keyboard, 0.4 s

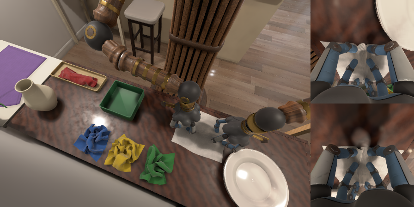R 170 725 266, 14 99 -6, 91 -11 40, 44, tips 0 -32 176, 32 0 176, 0 32 177, -32 0 177. L 346 725 194, -15 99 5, 38 10 -92, 45, tips 0 31 176, 31 -1 176, 0 -33 177, -32 0 177. Base. Camera 745, 2 88 47, 100 -2 0

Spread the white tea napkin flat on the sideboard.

R> a1 r1 w1 x3 thumb 0 2 0 index -3 0 0 middle 0 -1 0 ring 2 0 0 L> d1 f1 s1 x2 thumb 0 -2 1 index -1 1 -1 middle 0 2 0 ring 2 0 0
